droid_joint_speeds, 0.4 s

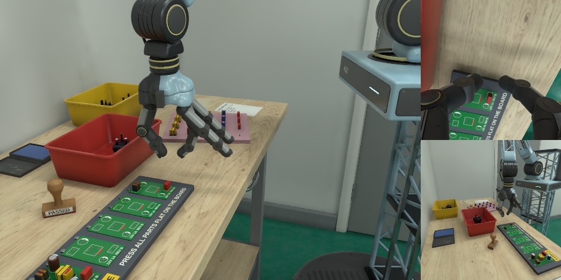R joints 9 41 36 114 -41 42 -121, 612 185 84, -3 -6 -100, -100 9 2, 22, tips 0 -23 176, 30 124 158, 0 22 178, -30 124 158. Torso joints 562. Camera 507 962 431, 2 -92 -39, -100 -2 0

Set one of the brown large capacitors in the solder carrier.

[0.28, -0.12, -0.04, 0.25, -0.42, -0.02, -0.71, 0.85, 0.000, 0.000, 0.000, 0.000, 0.000, 0.000, 0.000, 0.003, 0.000, 0.000, 0.003, -0.003, 0.000]
